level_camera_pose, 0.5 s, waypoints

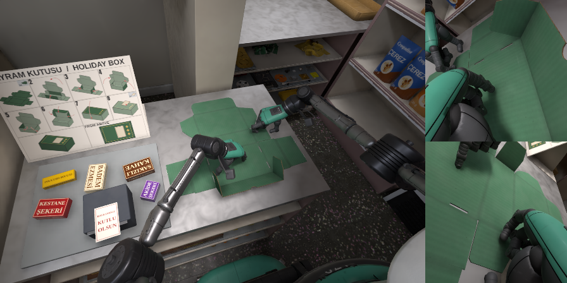R 248 697 550, -8 100 0, -99 -8 -12, 31, tips 16 15 107, 16 78 108, 6 44 74, -10 40 66, -21 39 60. L 108 683 384, 2 100 1, -85 3 -52, 71, tips 15 15 121, 15 -99 125, 6 -44 75, -10 -40 66, -22 -40 60. Base. Camera 696, 4 81 58, 100 -5 0
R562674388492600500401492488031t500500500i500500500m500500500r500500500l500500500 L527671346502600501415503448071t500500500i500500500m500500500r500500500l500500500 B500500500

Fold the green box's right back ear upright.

R560675387492600499401492488030i500501500 L527675346504600501415504448056t499493501i500508501m499500499r500500499
